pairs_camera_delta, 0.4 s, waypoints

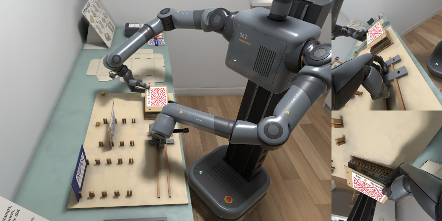R -96 -112 1239, 96 26 -7, -11 62 78, 0, tips 17 39 123, 24 54 125, 6 54 124, -14 43 57. L -25 136 1060, -3 76 65, 26 64 -73, 13, tips 17 -25 108, 26 -66 109, 6 -44 75, -13 -40 66. Base. Camera 814, 3 -76 -65

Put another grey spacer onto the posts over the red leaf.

R: position x=+0 y=+6 z=+8 rotation rx=+0.0 ry=+0.0 rz=+0.1 grip=+1 thumb thumb_x=+5 thumb_y=+27 thumb_z=-12 index index_x=-1 index_y=-17 index_z=-7 middle middle_x=+0 middle_y=-13 middle_z=-7 ring ring_x=+0 ring_y=+0 ring_z=+0 | L: position x=+0 y=+3 z=+3 rotation rx=+0.0 ry=-0.1 rz=+0.0 grip=-8 thumb thumb_x=+1 thumb_y=-5 thumb_z=+0 index index_x=-1 index_y=+7 index_z=+0 middle middle_x=+0 middle_y=+0 middle_z=+0 ring ring_x=+0 ring_y=+0 ring_z=-1 | base forward=+0 left=+0 turn_left=+0.0
